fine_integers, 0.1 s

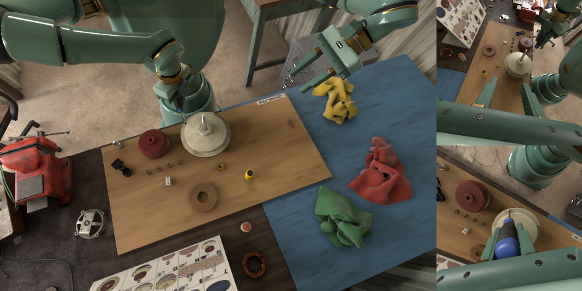R 360 -66 215, 0 -1 -100, -66 75 -1, 29. L 501 237 359, -1 -71 -70, -100 1 0, 45. Base. Camera 770 -78 801, -36 13 -93, 34 94 0
36046,-6574,21531,11102,-29359,178,2875,50092,23725,35926,17455,-17615,7275,4529,0,0,0

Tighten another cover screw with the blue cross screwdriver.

35997,-6523,21191,3673,-31205,253,1894,50124,23723,35925,17457,-17614,7272,4529,5,-3,0
